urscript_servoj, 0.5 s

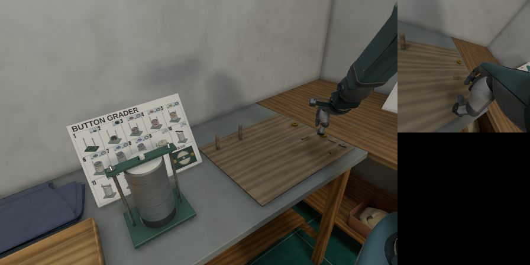R joints 53 14 127 1 15, 373 -377 138, 14 7 -99, 42 -91 0, 19, tips 17 23 106, 17 71 108, 6 44 74. Torso joints 592. Base. Camera 177 376 586, 63 -58 -51, -72 -68 -11
servoj([0.9248, 0.2453, 2.2233, 0.0137, 0.2660])
rq_move(206)
set_thumb([0.017, 0.023, 0.106])
set_index([0.017, 0.071, 0.108])
set_middle([0.006, 0.044, 0.074])
set_torso([0.592])
set_base([0.000, 0.000, 0.0000])

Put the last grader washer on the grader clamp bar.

servoj([1.1221, 0.4961, 2.0274, -0.0454, 0.2474])
set_thumb([0.017, 0.024, 0.106])
set_base([0.000, 0.000, -0.0001])
